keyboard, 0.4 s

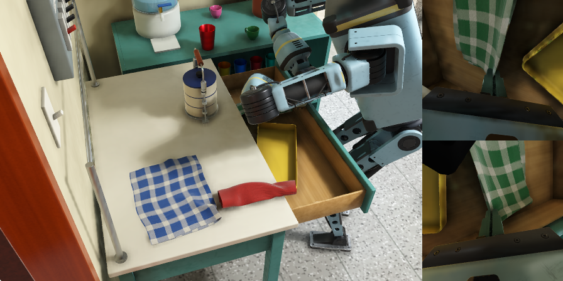R 276 1100 1339, -23 92 31, -21 -36 91, 2. L 109 1099 1292, -24 92 31, 22 37 -90, 3. Base. Camera 1145, -2 69 72, 100 3 0

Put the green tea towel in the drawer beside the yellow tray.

R> z24 L> z23
